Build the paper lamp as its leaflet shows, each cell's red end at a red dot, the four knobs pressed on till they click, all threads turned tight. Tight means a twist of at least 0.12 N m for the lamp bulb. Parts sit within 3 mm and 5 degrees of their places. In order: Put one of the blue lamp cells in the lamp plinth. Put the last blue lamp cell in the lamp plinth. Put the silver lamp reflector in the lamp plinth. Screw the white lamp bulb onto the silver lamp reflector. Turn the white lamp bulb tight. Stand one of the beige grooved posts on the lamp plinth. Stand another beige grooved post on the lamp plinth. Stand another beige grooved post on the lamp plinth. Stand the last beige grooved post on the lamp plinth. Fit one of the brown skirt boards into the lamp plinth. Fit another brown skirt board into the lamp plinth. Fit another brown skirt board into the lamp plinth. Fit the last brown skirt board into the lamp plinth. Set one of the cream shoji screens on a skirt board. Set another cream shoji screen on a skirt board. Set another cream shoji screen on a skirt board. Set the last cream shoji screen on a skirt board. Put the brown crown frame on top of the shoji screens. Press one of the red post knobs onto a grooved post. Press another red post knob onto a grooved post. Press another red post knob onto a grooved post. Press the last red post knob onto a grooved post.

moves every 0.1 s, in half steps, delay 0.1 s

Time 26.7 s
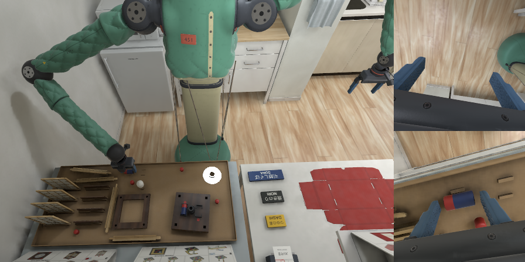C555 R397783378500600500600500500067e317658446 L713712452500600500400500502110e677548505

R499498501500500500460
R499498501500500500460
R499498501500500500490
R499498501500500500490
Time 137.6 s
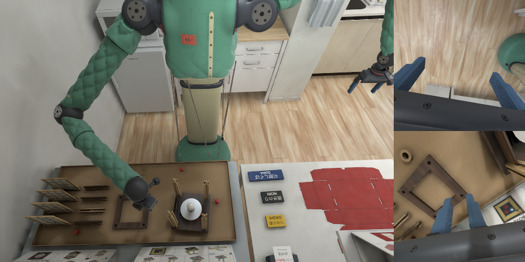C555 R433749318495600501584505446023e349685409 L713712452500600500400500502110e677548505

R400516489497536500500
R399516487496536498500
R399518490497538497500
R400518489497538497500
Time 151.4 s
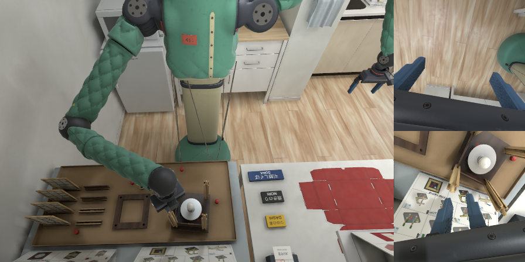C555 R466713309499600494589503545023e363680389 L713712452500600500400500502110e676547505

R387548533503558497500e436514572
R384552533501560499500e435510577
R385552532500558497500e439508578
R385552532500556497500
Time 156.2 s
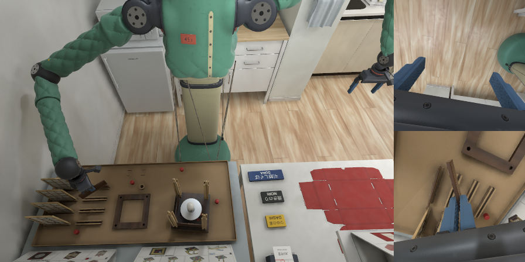C555 R377743339501600499569499427004e320667449 L713712452500600500400500502110e677548505

R613458502499434499500
R612460503499436499500e528524445
R615458503499436499500
R615458503499434499500
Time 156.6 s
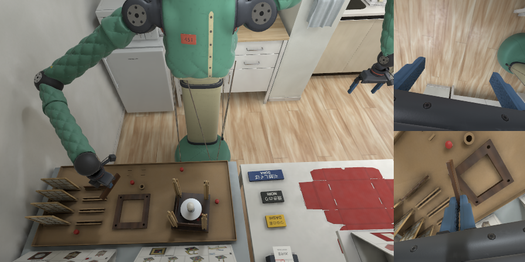C555 R402734339501600499595498469004e326672438 L713712452500600500400500502110e677548505

R612460503500436497500
R615458503499434499500
R612460503499436499500
R613458502499436499500
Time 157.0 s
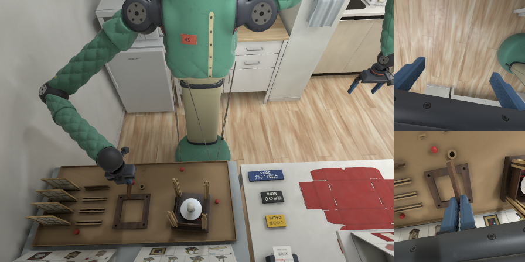C555 R427725339503600499598498518004e335678424 L713712452500600500400500502110e677548505

R615456503499436499500
R612458503497436500500
R612458503496436498500
R612458503497436497500e571502415
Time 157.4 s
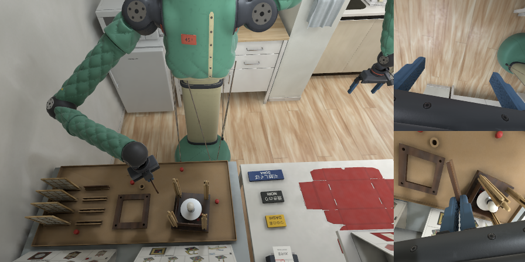C555 R453716339503600499578498563004e349682406 L713712452500600500400500502110e677548505

R612460503499436499500
R612462503497434500500
R606470503496434498500
R583484502497444497500
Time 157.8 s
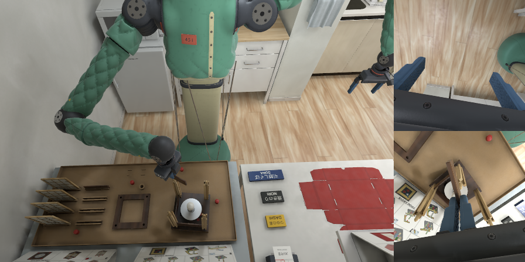C555 R477708339504600499538499592004e365681389 L713712452500600500400500502110e677547505

R557498502499454499500
R528514504499472499500
R508522503499486499500
R497514503
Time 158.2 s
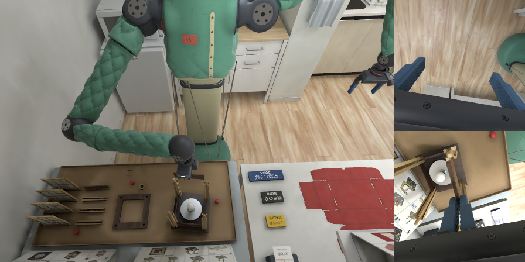C555 R489710339505600500510500600004e370681384 L713712452500600500400500502110e676547505

R497504503
hold
hold
hold
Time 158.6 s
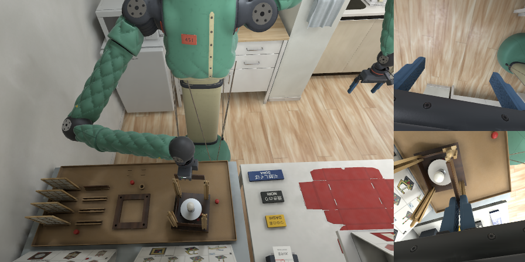C555 R489711339505600499509500600004e371682384 L713712452500600500400500502110e677547505

hold
R497498500
R499500499
R499504499
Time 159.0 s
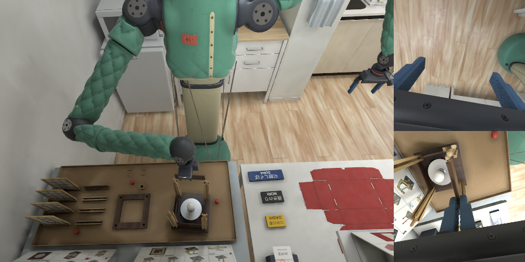C555 R489711338505600499509500600004e371682384 L713712452500600500400500502110e677547505

R499506501
R497508503
R497508503
R497508503
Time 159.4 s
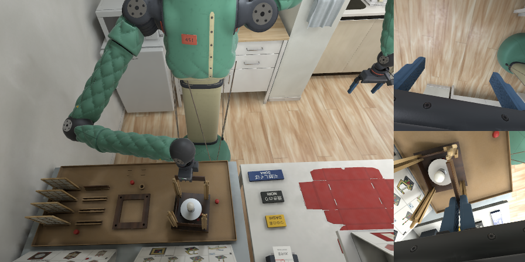C555 R489713338505600499509500600004e371682385 L713712452500600500400500502110e677547505

R498506504
R498506504
R499508501
R499508501
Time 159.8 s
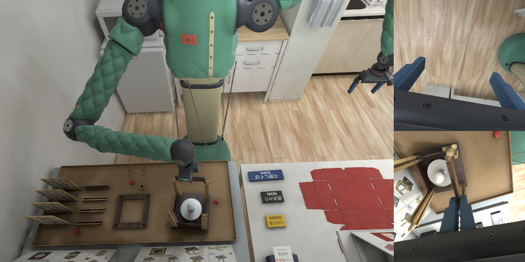C555 R489716338505600499509500600004e371683386 L713712452500600500400500502110e677547505

R499506501
R497506503
R497508503
R496506501
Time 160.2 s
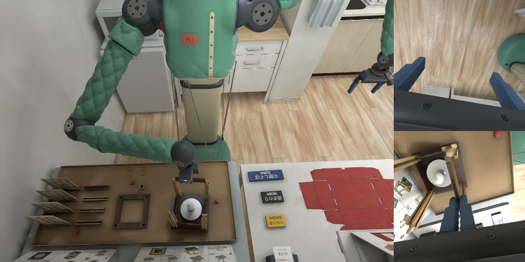C555 R489718338505600499509500600004e371684386 L713712452500600500400500502110e677547505

R493504501
R494504503
R497506503500500503500
R500506503501500507500
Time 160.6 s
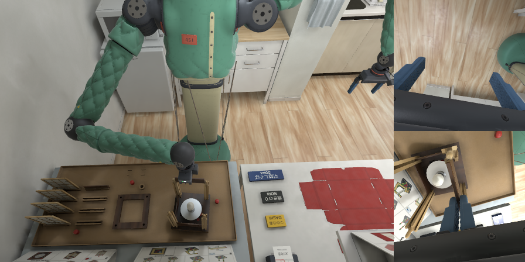C555 R488720338504600499509500600004e371684387 L713712452500600500400500502110e677547505

R501506501501500507500
R501504501500500506500
R500500503
hold
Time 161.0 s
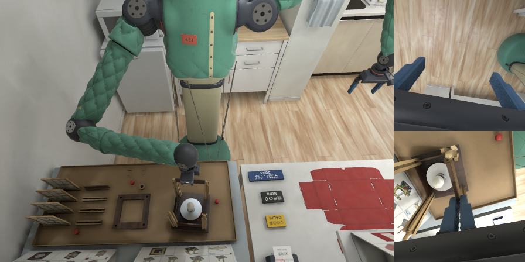C555 R489721338500600500509500600004e373684385 L714712452500600500400500502110e677547505

hold
R497520503500500500508
R497542503
R497556503497500500500
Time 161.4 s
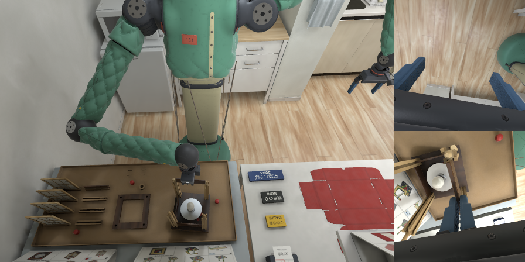C555 R489724338500600500509500600005e373686386 L713712452500600500400500502110e677547505

R497564500
R497572503493500501500
R499568501490500501500
R497570503490500501500
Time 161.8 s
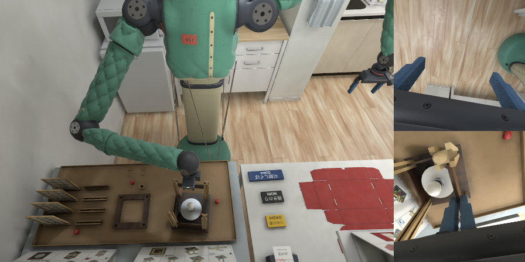C555 R489739338499600497509503600005e373691390 L713712452500600500400500502110e677547505

R497572503492500500500
R497568500
R497568500497500500500
R499564501497500500500e514518506
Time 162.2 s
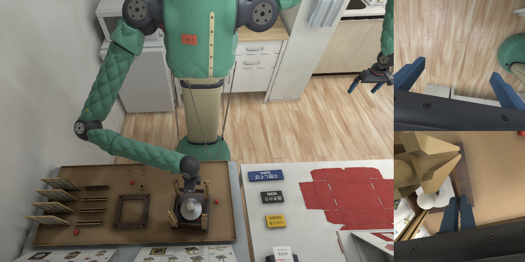C555 R489755338499600493509507599005e374696394 L713712452500600500400500502110e677547505

R499562501
R499550501
R499532501
R499522501
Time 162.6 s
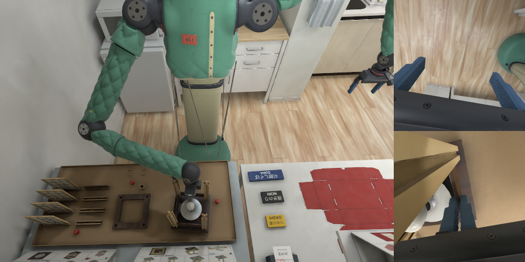C555 R489767338499600492509508599005e375699396 L713712452500600500400500502110e677547505

R499518501
R499510501
hold
hold
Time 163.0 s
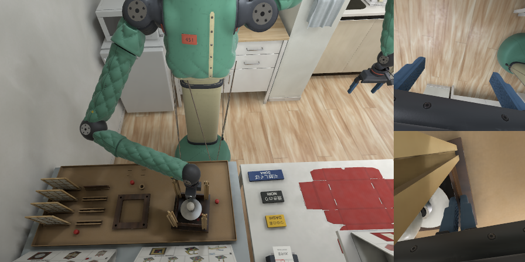C555 R489770338499600492509508599005e376700396 L713712452500600500400500502110e677547505

hold
R496502501500500500510
R496502501500500500509
hold
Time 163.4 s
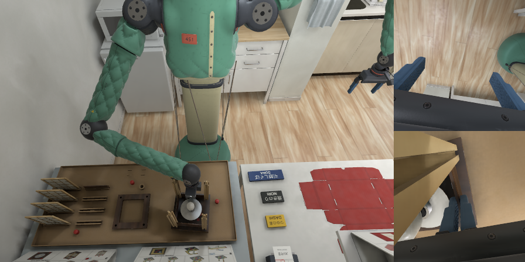C555 R489770338499600492509508599007e376700396 L713712452500600500400500502110e677547505

hold
R496498504
R497482506
R498460504
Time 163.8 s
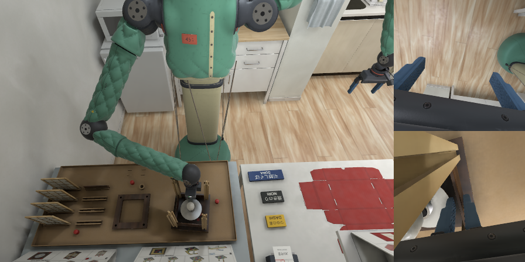C555 R489769338499600492509508599014e376700396 L713712452500600500400500502110e677547505

R499442501
R498434504
R498432504
R498436504
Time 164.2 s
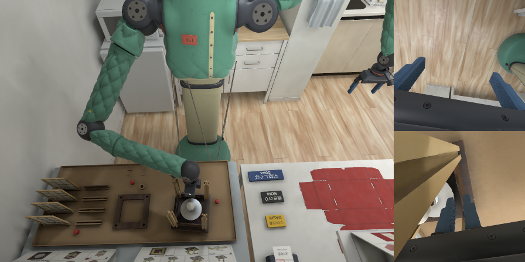C555 R489758338499600492509508599014e374696394 L713712452500600500400500502110e677547505

R498440510
R499450520
R497468541
R497484565
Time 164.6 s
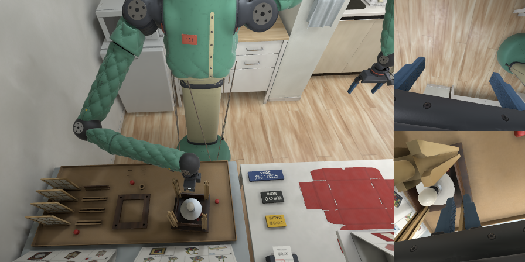C555 R489746342499600492509508599014e372694394 L713712452500600500400500502110e677547505

R498494589e488510519
R500498603e489514524
R500500603e490518525
R499500591500500500500
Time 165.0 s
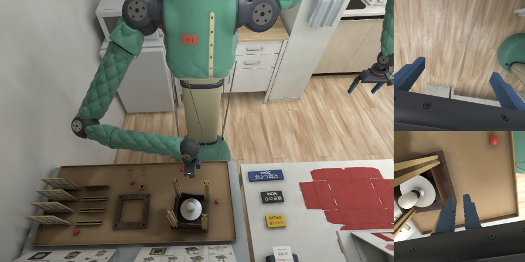C555 R489745363499600492509508599014e368696400 L713712452500600500400500502110e677547505

R500498568
R500498544
R498500521
hold
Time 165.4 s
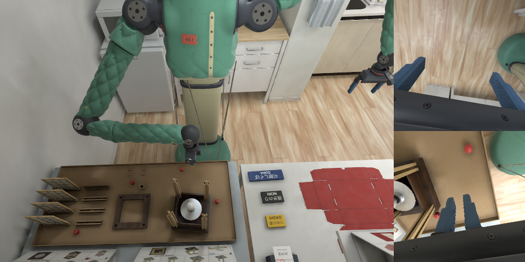C555 R490745373499600491509509599014e367698403 L713712452500600500400500502110e677547505

hold
hold
B499500501
B492496510
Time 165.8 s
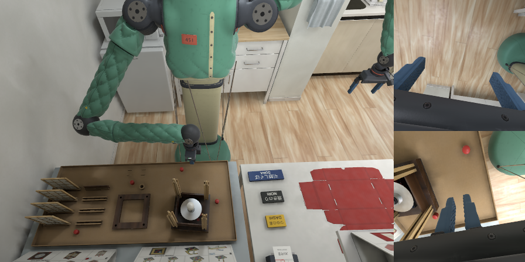C555 R490745373499600492509508599014e367699403 L713712452500600500400500502110e677547505

B480489525
B467482540
R494492514 B458478551
B453475557
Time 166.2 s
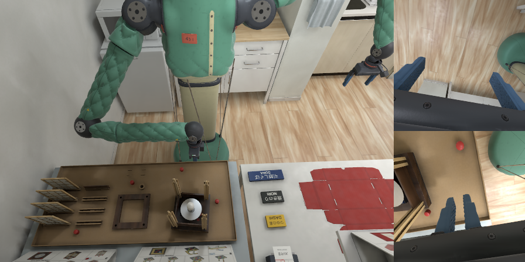C555 R496746382500600492500508600014e370698402 L711712481499600501400500493110e666546538

B454475556
B461479548
B472485536
B486493518
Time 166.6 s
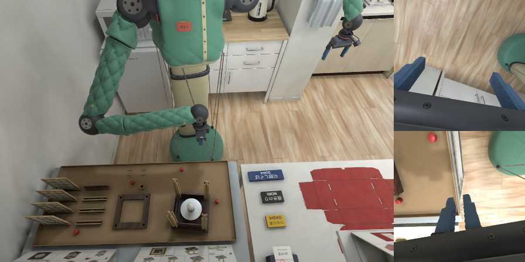C555 R501744403501600491485509598014e376698400 L700711534500600499402500478110e651548576

hold
hold
hold
hold
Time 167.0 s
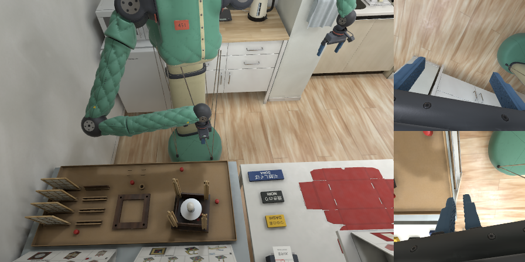C555 R504746401501600492483508598014e377699400 L700712536499600501403499476110e650548579

hold
hold
hold
hold
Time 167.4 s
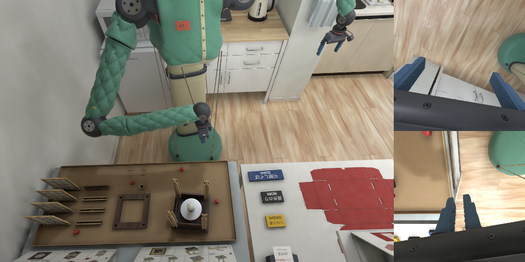C555 R503745404501600491483509598014e377698400 L698711538500600500403500476110e649547579

hold
R479502492500500500509
R451502488500502500500
R422506480
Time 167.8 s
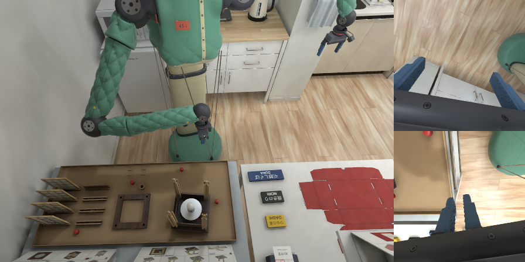C555 R500746401501600492483508598015e372697401 L700712537499600500403500477110e650547579

R404508472501502499500
R392510466501504499500
R387512460503504500500
R388514461503504500500
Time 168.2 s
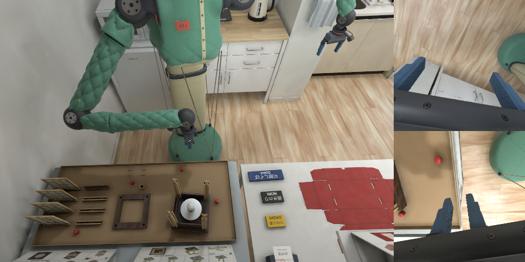C555 R476749394501600493486507599023e351686409 L699711538500600500403500476110e650547579

R388512461
R388512461501504501500
R388512461503504500500 L497496503
R384512463e429430538
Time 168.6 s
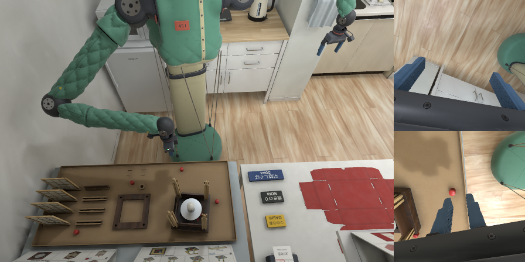C555 R456751387501600495488505599023e332673419 L699712537500600500403500476110e650548579

R384512463500504500500
R386512461501504501500
R386512461503504500500
R386512461
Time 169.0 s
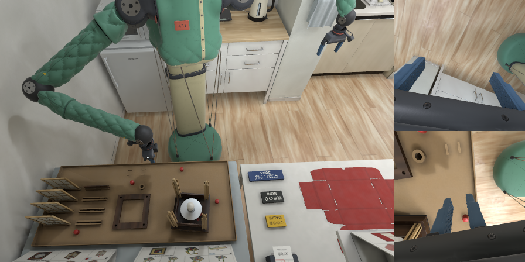C555 R428755378500600496491504600023e319659428 L699711537500600500403500477110e650548579

R386512461500504500500
R387512463501504501500
R387512463503504500500
R387512463
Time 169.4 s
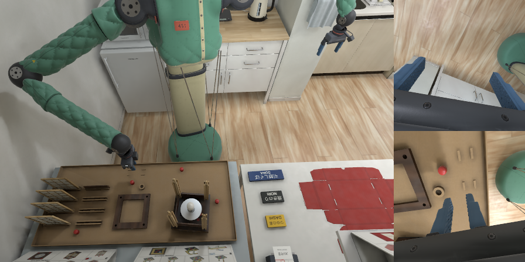C555 R406757370500600498493502600023e311647436 L699712537500600500403500476110e650548579

R386512461500504500500
R388512461501504501500
R390514463503504500500
R388516464
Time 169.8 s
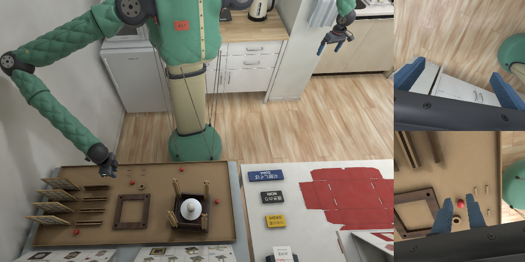C555 R382761362500600499496501600023e307640441 L699711537500600500403500476110e650548579

R395520466500502500500
R415524472500502500500
R437528479500502500500e503504494
R465530489e508512488
